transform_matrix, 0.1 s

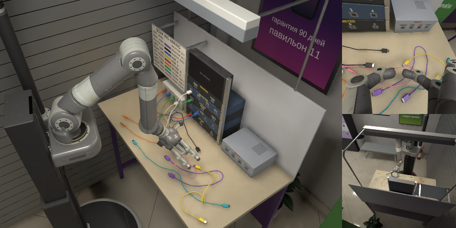R 566 -55 130, 62 -10 -78, 1 -99 13, 14, tips 0 -20 158, 30 122 160, 0 18 160, -30 122 160. Camera 146 -994 1338, 25 68 -69, 94 -35 0
matrix: 0.786 0.005 0.618 0.566 0.086 -0.991 -0.100 -0.055 0.612 0.132 -0.780 0.130; gripper: 0.014; thumb: 0.000 -0.020 0.158; index: 0.030 0.122 0.160; middle: 0.000 0.018 0.160; ring: -0.030 0.122 0.160

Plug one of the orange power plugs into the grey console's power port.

matrix: 0.757 0.158 0.634 0.562 0.203 -0.979 0.002 -0.023 0.621 0.127 -0.773 0.128; index: 0.030 0.125 0.156; middle: 0.000 0.017 0.159; ring: -0.030 0.126 0.156
